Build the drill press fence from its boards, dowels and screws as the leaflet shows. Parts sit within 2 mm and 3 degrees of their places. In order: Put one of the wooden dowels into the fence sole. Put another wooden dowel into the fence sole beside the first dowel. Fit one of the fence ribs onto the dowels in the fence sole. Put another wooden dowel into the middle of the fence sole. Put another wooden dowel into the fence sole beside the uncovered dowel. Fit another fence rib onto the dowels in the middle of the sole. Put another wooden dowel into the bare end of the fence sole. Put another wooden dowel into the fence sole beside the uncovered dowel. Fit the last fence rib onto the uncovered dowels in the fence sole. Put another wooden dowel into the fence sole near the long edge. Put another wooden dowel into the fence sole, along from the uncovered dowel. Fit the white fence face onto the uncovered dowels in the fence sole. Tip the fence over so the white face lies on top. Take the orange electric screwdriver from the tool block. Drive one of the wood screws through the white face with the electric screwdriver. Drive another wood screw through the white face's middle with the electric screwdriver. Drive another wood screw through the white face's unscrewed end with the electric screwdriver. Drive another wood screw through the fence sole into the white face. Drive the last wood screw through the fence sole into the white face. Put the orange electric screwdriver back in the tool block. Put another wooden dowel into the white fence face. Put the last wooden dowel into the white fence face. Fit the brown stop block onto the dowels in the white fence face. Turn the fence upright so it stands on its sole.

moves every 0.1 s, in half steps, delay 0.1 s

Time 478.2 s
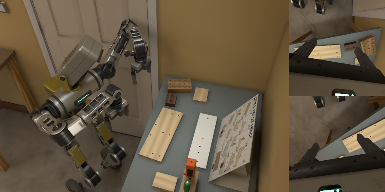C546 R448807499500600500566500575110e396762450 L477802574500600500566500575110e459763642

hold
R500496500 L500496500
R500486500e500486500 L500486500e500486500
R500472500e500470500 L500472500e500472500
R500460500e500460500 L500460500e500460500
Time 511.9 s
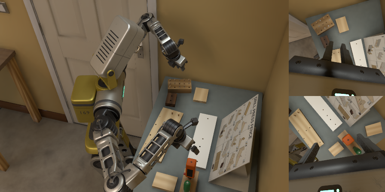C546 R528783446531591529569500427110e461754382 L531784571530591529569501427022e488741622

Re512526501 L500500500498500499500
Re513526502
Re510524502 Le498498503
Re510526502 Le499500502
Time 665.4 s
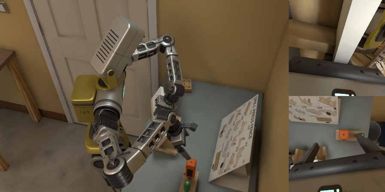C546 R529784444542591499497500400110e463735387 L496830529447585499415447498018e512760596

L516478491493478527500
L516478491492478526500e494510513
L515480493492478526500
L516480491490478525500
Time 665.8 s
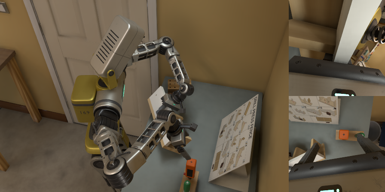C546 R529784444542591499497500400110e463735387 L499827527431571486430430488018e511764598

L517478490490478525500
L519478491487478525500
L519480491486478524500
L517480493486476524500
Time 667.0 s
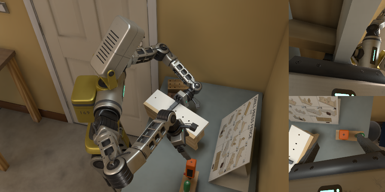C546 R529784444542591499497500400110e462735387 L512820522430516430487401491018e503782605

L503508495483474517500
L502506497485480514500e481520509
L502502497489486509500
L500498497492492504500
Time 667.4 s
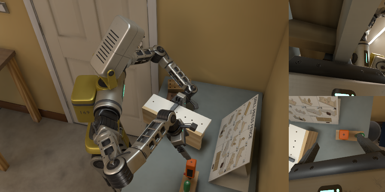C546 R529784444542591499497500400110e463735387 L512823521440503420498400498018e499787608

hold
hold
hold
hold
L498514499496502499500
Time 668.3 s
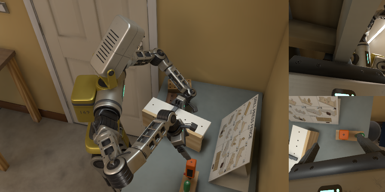C546 R529784444542591499497500400110e463735387 L512829521442499419500400501018e498792605

L498504499
hold
hold
hold
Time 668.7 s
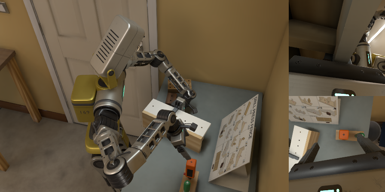C546 R529784444542591499497500400110e463735387 L512831521442499419500400501018e498792605

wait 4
R501502498499492502500
R502504497497484505500
R503506495495476507500
R505510493494470508500
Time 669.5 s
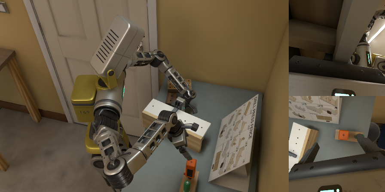C546 R530785443539592502508498400110e463736386 L512831521442499419500400501018e498792605

R505512493493466510500
R505510493490466510496
R505510493491466509500
R506510492493466510487
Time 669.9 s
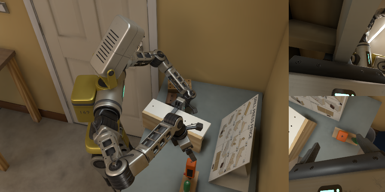C546 R531787442532595505533494406106e464737386 L512831521442499419500400501018e498792605

R506512492493466510500
R505510493493466510488e511490508
R505510493493466510500e513494506
R506510492493466510487e514494508
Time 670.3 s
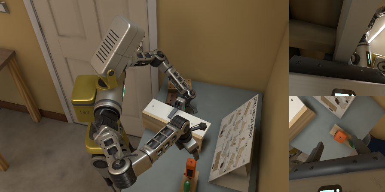C546 R532789441524597507553493416081e466736387 L512831521442499419500400501018e498792605

R504512491493466510500e516496509 L498494499
R504512491491466509496
R502512494491466509500
R502512494493466510500
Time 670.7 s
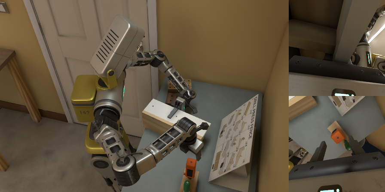C546 R533792439515599507573493432064e469736389 L512831521442499419500400501018e498792605

R502514494493466510500
R501516496493466510500
R498514496493466510500
R497514498491468509500
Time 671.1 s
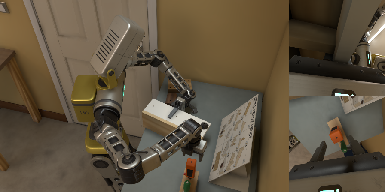C546 R534795438506600504589497454064e473736391 L512831521442499419500400501018e498792605

R496512499493474507500
R497510500495480507500
R498504499
hold
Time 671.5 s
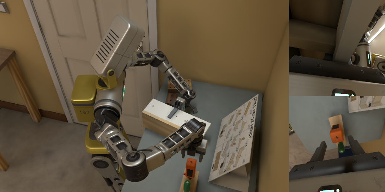C546 R534798438500600500595500470064e477736393 L512831521442499419500400501018e498792605

R498498499500500500500
hold
R500504500
R499522502
R497544500
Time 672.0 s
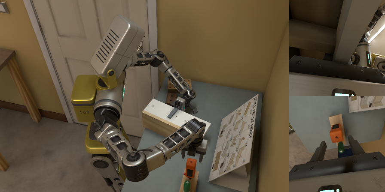C546 R534798437500600500596500471064e477736393 L512831521442499419500400501018e498792605

R498566499
R500582500
R500588500
R498582499
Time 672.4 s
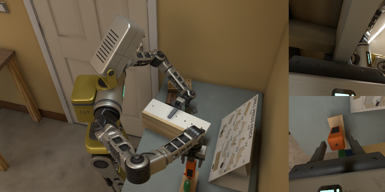C546 R534814438500600500596501470064e480742393 L512831520442499419500400501018e498792605

R498558499
R499534502
R499516502
R500506500
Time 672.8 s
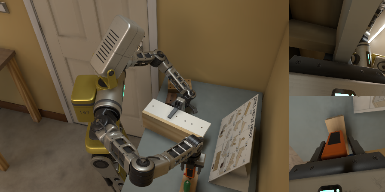C546 R534824438500600500596500470064e482745393 L512831520442499419500400501018e498792605

R498502499
hold
R498500499500500500460
R500500500500500500460
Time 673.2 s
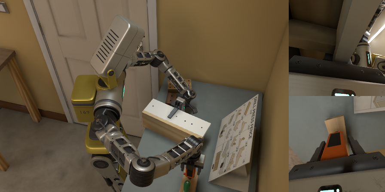C546 R533825438500600500596500470064e482746393 L512831521442499419500400501018e498792605

R500500500500500500460
R499500502500500500490
R499500502500500500490
R497498500500500500490
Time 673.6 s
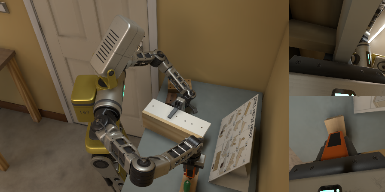C546 R534825437500600500596500470042e482746393 L512831521442499419500400501018e498792605

hold
hold
hold
hold
hold
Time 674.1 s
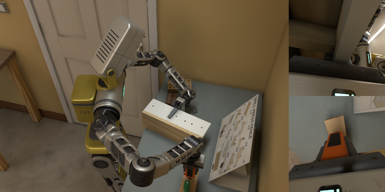C546 R534825437500600500596500470042e482746393 L512831520442499419500400501018e498792605

hold
hold
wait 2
R497484500 L500496500500500500518
R497466500 L500496503
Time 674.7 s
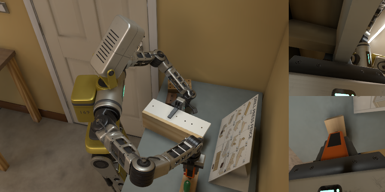C546 R534825437500600500596500470042e482746393 L512831521442499419500400501018e498792605

R497442500 L509500519
R500426500 L521506537
R500414500 L540504557
R502408501 L553504574
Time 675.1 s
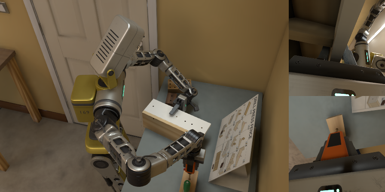C546 R533810437500600500596500470042e479741392 L517830528442499419500400501036e498791605

R500424500 L558502582
R500442500 L555502578
R500440500 L540504557505500493500
R502428501 L525504534510498485500
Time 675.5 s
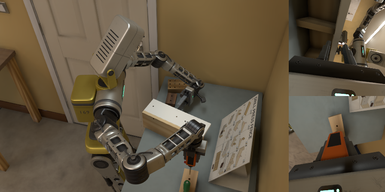C546 R533796437500600500595500470042e477737392 L528830543442501419499400500036e501791601

R499434502e494474505 L517496524516496477500
R499452502e494478505 L518486520521496473500
R500474500 L515472510523496470500e490438549
L507462500523496470500
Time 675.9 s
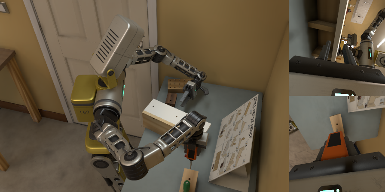C546 R533786438500600500596500470042e476733393 L532828547447523419480403486036e500782609

L502458494522494469500
L500458490522494469500
R500498500 L500458490522496469500
L500458490523496470500
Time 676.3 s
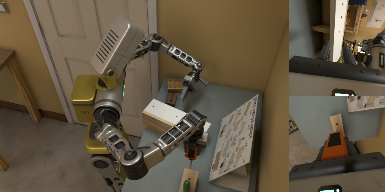C546 R533786438500600500596500470042e476733393 L532820545456545422462412471036e496772617

L502458490523494470500
L501456488522494469500
L500456490522496469500
L500458490523496470500
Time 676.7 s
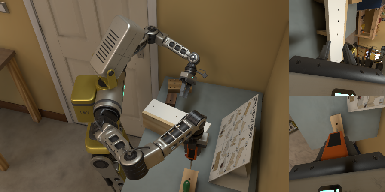C546 R533786438500600500596500470042e476733393 L532810543472566430445429456036e491763622

L501458488523494470500
L501456488522496469500
L501454491522496469500
L501454491522496469500e494454498
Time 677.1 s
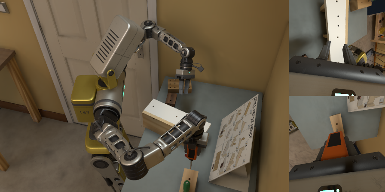C546 R533786438500600500596500470042e476733393 L533801540491581442433452443036e488754624

L501454491523494470500
L501454488523494470500
L501454488522496469500
L501454491521496470500
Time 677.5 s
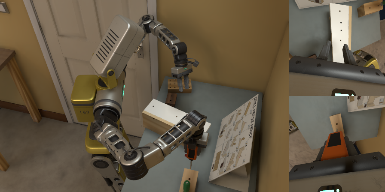C546 R533786438500600500596500470042e476733393 L533791538513589457427479435036e488745623

L502460494519496477500
L502472494514498483500
L500486497
L500496500502500497500
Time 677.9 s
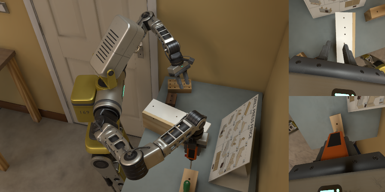C546 R533786437500600500596500470042e476733393 L533784537528591468427499432036e489738620

hold
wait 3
R500498500
R502500501 L499502502
hold
